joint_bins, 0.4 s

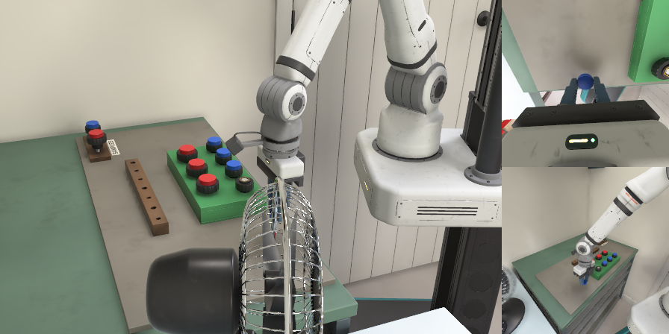R joints -45 24 120 1 36 22, 379 318 83, 0 2 -100, 37 -93 -2, 30. Torso joints 463. Camera 423 1285 658, 1 -89 -45, -100 -1 1

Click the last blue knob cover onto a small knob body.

171 114 136 128 134 85 43 128
